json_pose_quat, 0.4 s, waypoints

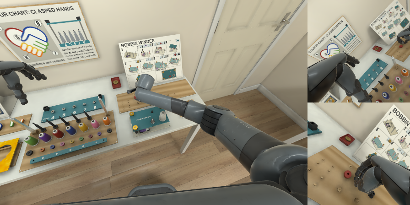R 677 33 32, 0 0 -100, 97 22 0, 9, tips 17 36 122, 25 63 124, 6 61 124, -13 40 58. L 480 400 324, 0 1 -100, -100 -1 0, 96, tips 17 13 122, 29 -106 123, 6 -107 125, -18 -107 121. Base. Head -5 52. Camera 125 -6 645, 61 -5 -79, -9 -100 0
{"right": {"position": [0.677, 0.033, 0.032], "rotation": [0.000, -0.623, -0.782, 0.000], "gripper": 0.009, "thumb": [0.017, 0.036, 0.122], "index": [0.025, 0.063, 0.124], "middle": [0.006, 0.061, 0.124], "ring": [-0.013, 0.040, 0.058]}, "left": {"position": [0.480, 0.400, 0.324], "rotation": [0.002, -0.709, 0.705, 0.003], "gripper": 0.096, "thumb": [0.017, 0.013, 0.122], "index": [0.029, -0.106, 0.123], "middle": [0.006, -0.107, 0.125], "ring": [-0.018, -0.107, 0.121]}, "base": [0.000, 0.000, 0.000], "head": [-0.086, 0.906]}

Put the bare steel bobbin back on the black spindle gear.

{"right": {"position": [0.640, 0.015, 0.081], "rotation": [0.000, -0.622, -0.783, 0.001], "gripper": 0.000, "thumb": [0.020, 0.058, 0.113], "index": [0.024, 0.048, 0.119], "middle": [0.006, 0.048, 0.118], "ring": [-0.013, 0.042, 0.056]}, "head": [-0.088, 0.905]}
